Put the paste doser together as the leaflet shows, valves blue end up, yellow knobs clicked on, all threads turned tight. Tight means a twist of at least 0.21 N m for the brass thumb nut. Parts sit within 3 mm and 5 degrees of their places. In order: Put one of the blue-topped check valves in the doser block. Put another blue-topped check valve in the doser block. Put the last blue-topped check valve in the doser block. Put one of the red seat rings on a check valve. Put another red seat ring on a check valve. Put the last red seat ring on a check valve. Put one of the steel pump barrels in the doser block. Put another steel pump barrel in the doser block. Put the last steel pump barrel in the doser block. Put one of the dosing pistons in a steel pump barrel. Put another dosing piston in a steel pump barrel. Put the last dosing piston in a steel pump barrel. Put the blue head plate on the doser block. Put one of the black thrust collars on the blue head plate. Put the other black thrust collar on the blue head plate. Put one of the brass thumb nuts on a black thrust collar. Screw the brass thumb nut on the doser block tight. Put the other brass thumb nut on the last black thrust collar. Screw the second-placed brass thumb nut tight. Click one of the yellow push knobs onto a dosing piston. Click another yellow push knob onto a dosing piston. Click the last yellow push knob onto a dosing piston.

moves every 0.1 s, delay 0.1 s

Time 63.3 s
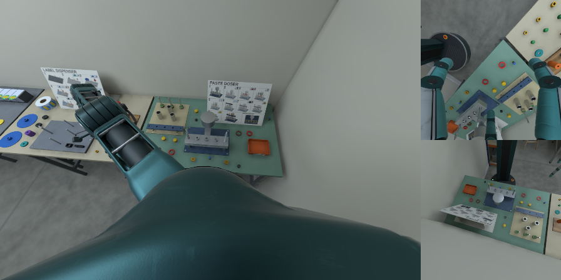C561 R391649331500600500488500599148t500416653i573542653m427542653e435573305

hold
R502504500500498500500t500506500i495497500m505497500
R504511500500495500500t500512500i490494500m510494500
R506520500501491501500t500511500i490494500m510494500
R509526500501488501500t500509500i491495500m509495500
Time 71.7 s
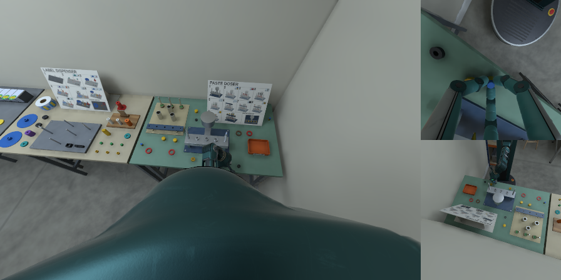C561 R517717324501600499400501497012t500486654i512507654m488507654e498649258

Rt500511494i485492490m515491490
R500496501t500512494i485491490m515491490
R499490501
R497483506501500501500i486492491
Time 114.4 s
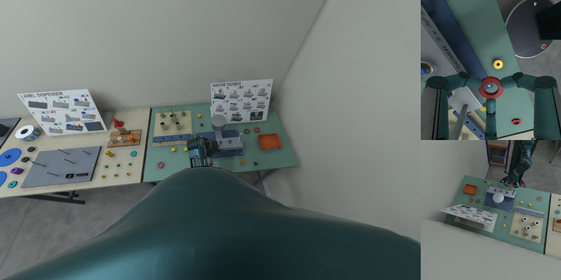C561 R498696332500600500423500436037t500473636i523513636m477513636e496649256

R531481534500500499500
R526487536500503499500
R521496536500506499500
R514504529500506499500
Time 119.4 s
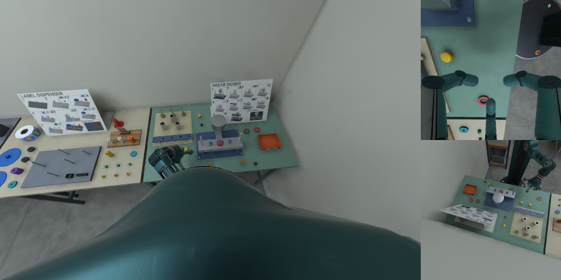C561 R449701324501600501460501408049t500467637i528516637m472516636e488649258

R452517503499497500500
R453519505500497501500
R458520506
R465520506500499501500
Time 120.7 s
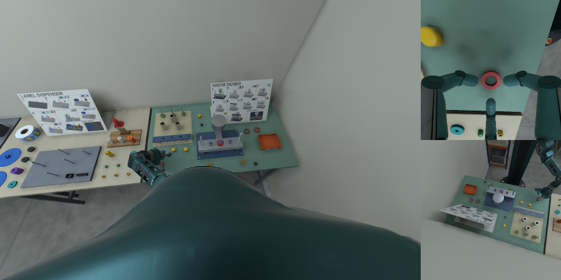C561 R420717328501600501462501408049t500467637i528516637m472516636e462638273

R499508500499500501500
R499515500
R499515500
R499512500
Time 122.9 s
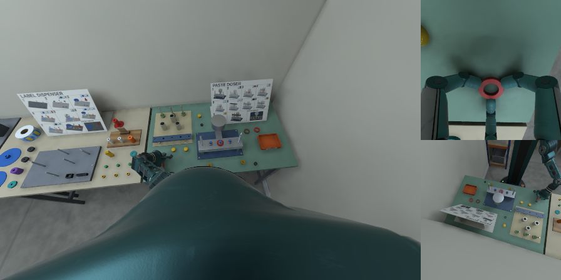C561 R419725328500600500462500408038t500473635i524514635m476514635e459635276

R502486502500505500500
R508478506500507500500
R517468511500508500500
R524462515499507500500
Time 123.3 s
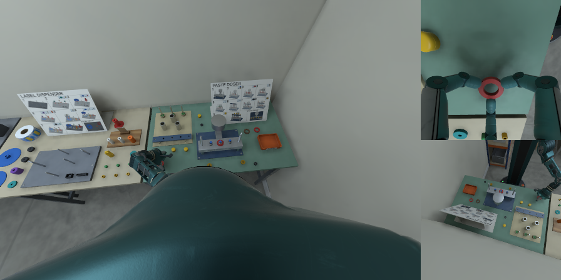C561 R421718329500600500456500410038t500473636i524514635m476514635e462637274

R529461517499506500500
R531463517500505499500
R533465518500504499500
R534467518500504499500
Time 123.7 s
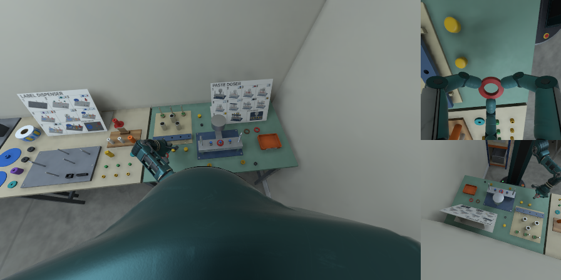C561 R433701335499600500447500415038t500473636i524514635m476514635e470641274

R535468517500505499500
R536470517500506500500
R538471517500506500500
R539472516500505499500
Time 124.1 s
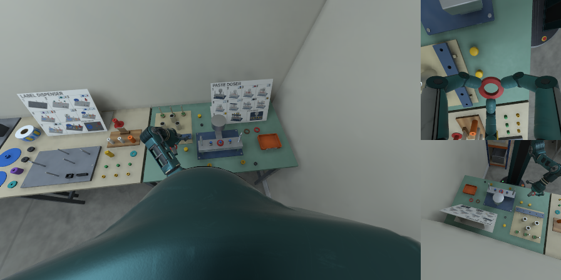C561 R446688342500600500442500418038t500473636i524514635m476514635e476642276

R540473516500505499500
R541475516500506499500
R542478515500507500500
R544480514499506500500
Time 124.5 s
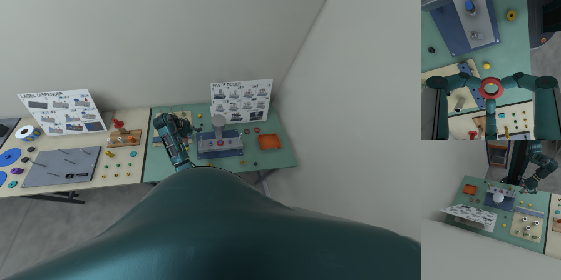C561 R466675350500600500434500425038t500473636i524514635m476514635e481641281

R546483513500506499500
R547491510500505499500
R547502506500504500500
R541517502
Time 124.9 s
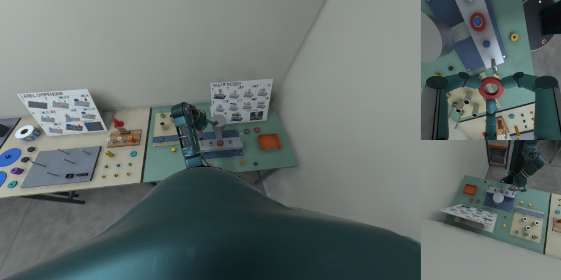C561 R487668355499600500428499431038t500473636i524514635m476514635e488640286

R529533497
R516542494
R507542495
R502536497
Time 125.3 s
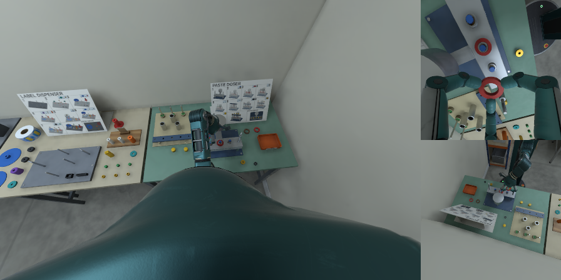C561 R499678355499600499427499432038t500473636i524514635m476514635e494643280

R500526498
R500515499
R500506500
hold
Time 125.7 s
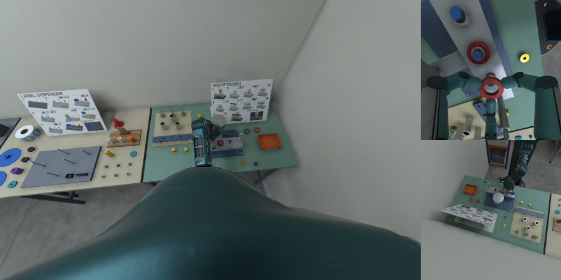C561 R501692354499600499427499432038t500473636i524514635m476514635e494644277

hold
hold
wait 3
R501505500500500499500
R501509500
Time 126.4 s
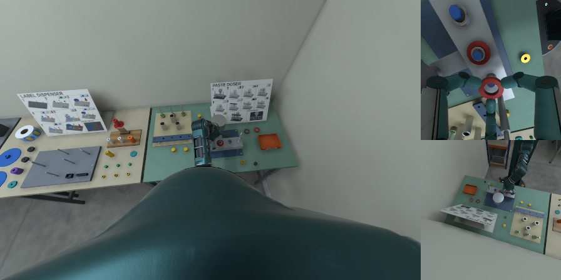C561 R501693354499600500427499432038t500473636i524514635m476514635e494645277

R500510499
R500510500
R500510500
R500509500
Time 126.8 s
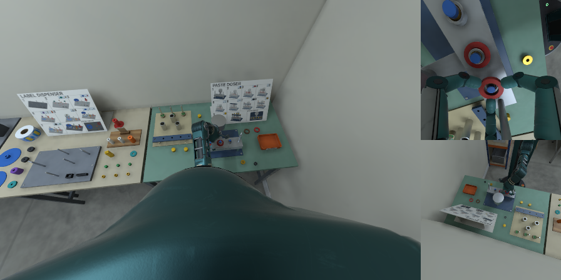C561 R501697354500600500427500432038t500473636i524514635m476514635e494645276

R500508500
R500506500
R500504500
hold
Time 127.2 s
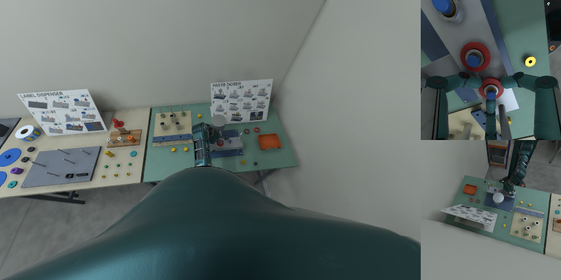C561 R501700354500600500427500432038t500473636i524514635m476514635e494645276

Rt500506496m507496497
hold
hold
R500500500500501500500t500503499i496498499m504498499
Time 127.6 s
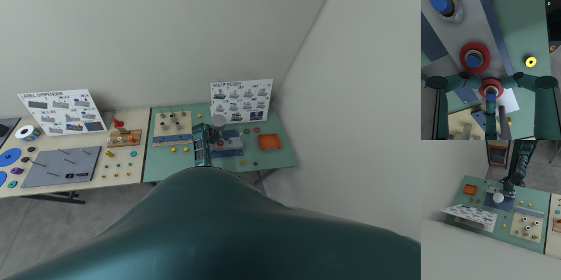C561 R501701354500600500427500432038t500473635i524514635m476514636e494645276

R500500500500502500500t500500501i499500500m501500500
R500500500500503500500t500499500i501500500m499500500
R500499500500503500500t500498500i501501500m499501500
R500494500t500498499i502501499m498501499
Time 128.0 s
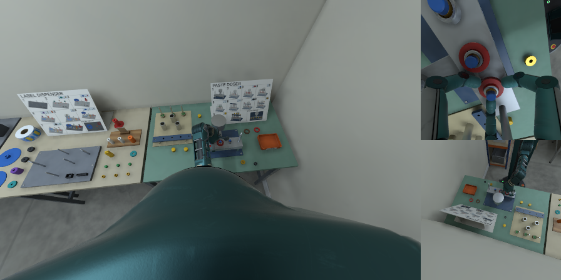C561 R501701354500600500425500434040t500472636i525514636m476514636e494645276

R501487501500501500500t500497500i502501501m498501500
R502480500500504500500
R505475498500508500500t500498501m498501501
R517474493500512500500t500499501
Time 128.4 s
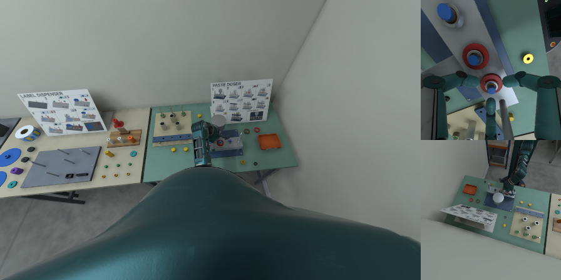C561 R501695354500600500422500437046t500469636i527516637m473515636e494644277

R530477488499514500500i501500500
R539487484499513500500
R545496482500511500500
R546501480500510499500
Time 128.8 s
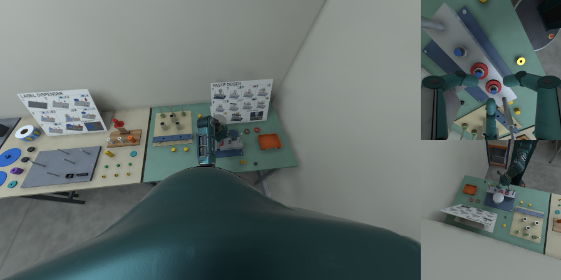C561 R511686350500600500413500451048t500468637i528516637m472516636e497645276

R545502480499509499500
R545503480499509500500
R546505480500510500500
R546505480500511499500
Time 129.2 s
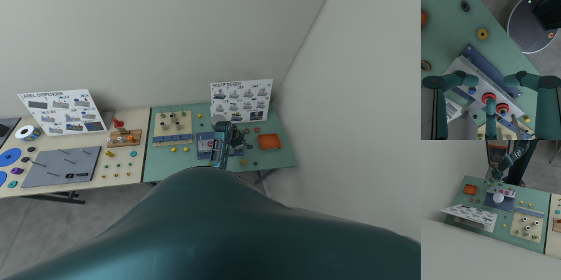C561 R533687340500600499406499467048t500468637i528516637m472516636e503646272

R545504480500511499500
R545504480500511499500
R545504481500511499500
R546504481500512499500
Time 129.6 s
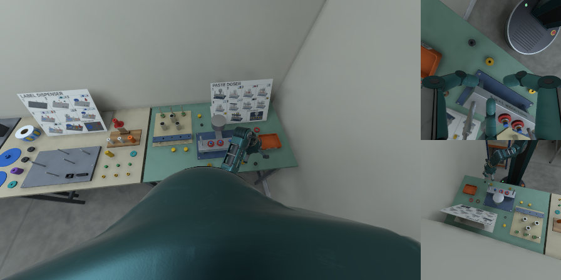C561 R553689330500600500401500483048t500468637i528516637m472516636e508646270

R546504482500512499500
R546503482499513499500
R546503482499513499500
R547503483500513499500
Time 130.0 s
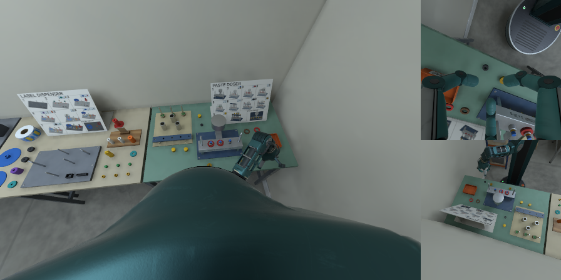C561 R571691323500600500400500499048t500468637i528516637m472516636e516644271

R545503485500512499500
R537503489500510500500
R526503494500507500500
R513501497500504499500
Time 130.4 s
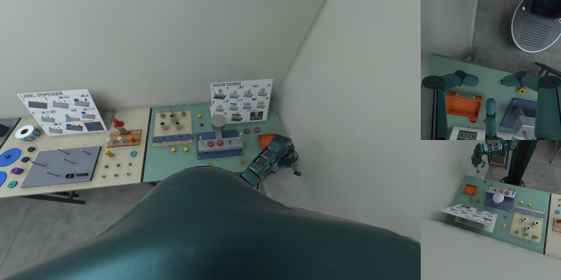C561 R591692316500600499402500518048t500468637i528516637m472516636e527640274

R504500499
hold
hold
hold
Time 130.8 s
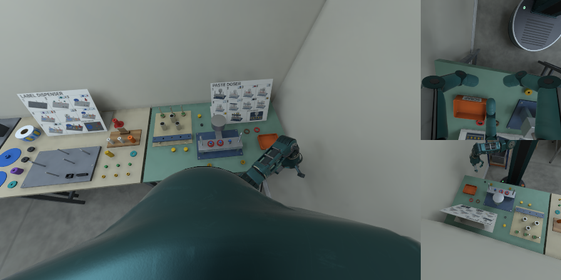C561 R597693314500600500403500523048t500468637i528516637m472516636e530638275

hold
hold
B507500503
B518500508
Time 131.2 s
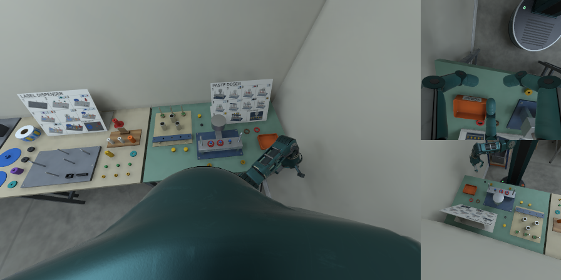C561 R596693314500600500403500523048t500468637i528516637m472516636e530638275

B531500514
B542501519
B552501523
R498501504 B558501525
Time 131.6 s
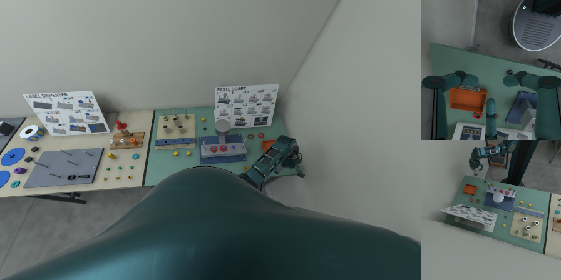C560 R596692315500600500403500523048t500468637i528516637m472516636e529638277

B561501527
B562502528
B560502527
B554501524
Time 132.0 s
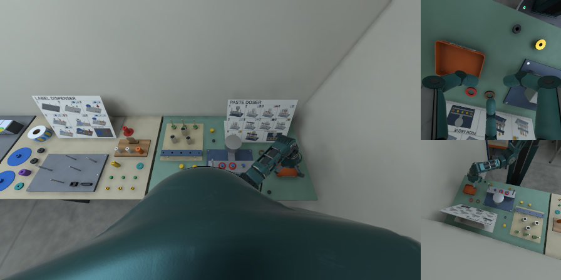C561 R596693315500600500403500523048t500468637i528516637m472516636e529638275

B546501520
R501499498 B537501516
B525500511
B512500504
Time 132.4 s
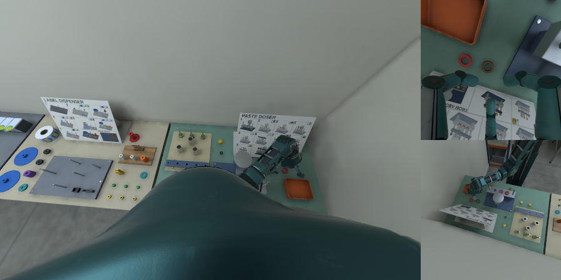C561 R596693314500600499403500523048t500468637i528516637m472516636e529638276

hold
hold
hold
hold
